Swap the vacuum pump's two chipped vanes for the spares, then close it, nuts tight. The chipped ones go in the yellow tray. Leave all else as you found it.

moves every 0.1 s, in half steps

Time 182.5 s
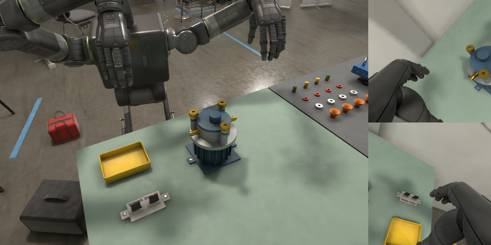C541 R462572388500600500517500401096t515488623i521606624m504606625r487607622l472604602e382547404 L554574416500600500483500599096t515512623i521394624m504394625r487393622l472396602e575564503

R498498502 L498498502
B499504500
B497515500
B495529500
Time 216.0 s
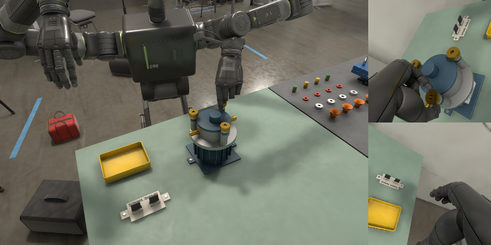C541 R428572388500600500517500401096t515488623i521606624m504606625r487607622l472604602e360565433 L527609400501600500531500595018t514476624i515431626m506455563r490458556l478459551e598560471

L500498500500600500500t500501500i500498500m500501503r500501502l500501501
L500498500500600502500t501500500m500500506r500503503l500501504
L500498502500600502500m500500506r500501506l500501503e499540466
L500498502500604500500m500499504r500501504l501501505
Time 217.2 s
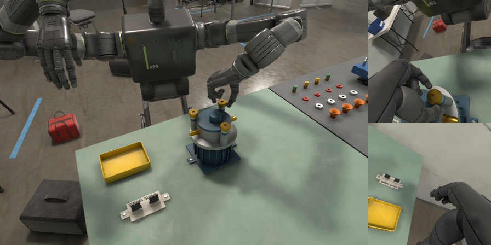C541 R428572388500600500517500401096t515488623i521606624m504606625r487607622l472604602e360565433 L527609400500600500585500447020t515477624i515428626m506456573r490460566l479461560e588570448

Li500502500m500501501
L500500500500498500500t500494501i500508500
L500500502500496500500t501489501i501512500m500500501
L500498502500492500500t500490500i500507500
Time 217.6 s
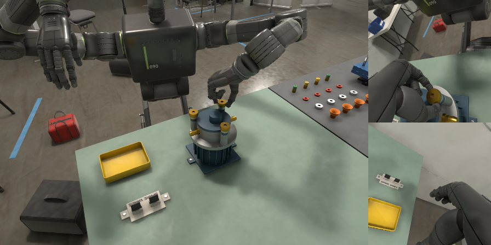C541 R428572388500600500517500401096t515488623i521606624m504606625r487607622l472604602e360565433 L527609400500600500585500448013t515473625i515434626m506457574r490460566l479461560e588570448

L502498504500488500500t500498499i500504499
L502498502500454500500t501493497i501508497m500500499r500500499l500500499
L502498502500412498500t502489496i502513496m500500497r500500497l501500497
L502498502498382500500t502487496i502513496
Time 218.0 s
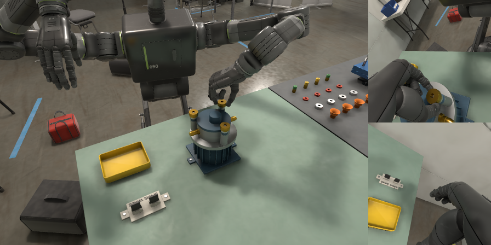C541 R428572388500600500517500401096t515488623i521606624m504606625r487607622l472604602e360565433 L527609400501600500597499476013t514473624i515435626m506456573r490460565l479461559e592569454

L502496504498374500500m500500497r500500497l501499497
L502496504498380502500t502488497m500500497r500500497e535476583
L500496502498390502500m500500497l500500498
L500496502498398502500t504488497m500500497r500500497l500500498
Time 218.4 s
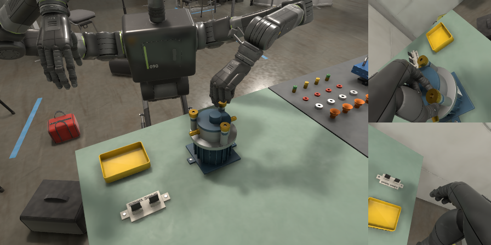C541 R428572388500600500517500401096t515488623i521606624m504606625r487607622l472604602e360565433 L528609400501600500585499553012t513472624i515435626m506456569r491460561l479460555e599564470

L500496502498404500500
L498496504500406500500m500500497r500499497l500499498
L498496504500406500500
L498496504498404500500m500500497r499499498l500499498
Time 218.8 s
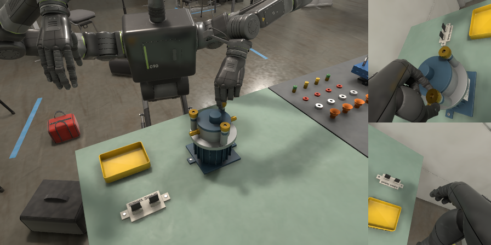C541 R428572388500600500517500401096t515488623i521606624m504606625r487607622l472604602e360565433 L528609400500600501537499593012t514473624i515435626m507456566r491459558l479459553e595551475

L498496502498400498500e439430478
L498496502500394498500m500499498r499499499e444464446
L498498502500382500500e447498410
L498496502498396500500e454516406
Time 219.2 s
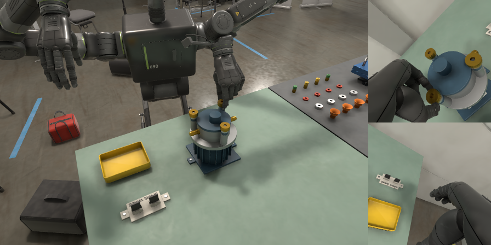C541 R428572388500600500517500401096t515488623i521606624m504606625r487607622l472604602e360565433 L528609401499600501466499594013t514473624i515435626m507455563r490458556l478459552e585543467

L498496502498438498500m500500499r500498499l500499499
hold
hold
L498496500
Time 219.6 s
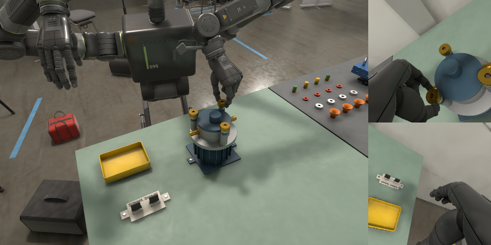C541 R428572388500600500517500401096t515488623i521606624m504606625r487607622l472604602e360565433 L528609401500600500442500581013t514473624i515435626m507455563r490457556l478458551e581544460

Lt503490498i501510497
L498496500500506500500t501496499i500504499
L498496502500518500500t500501500i500499500
L498496502500558500500i500499500e551536528
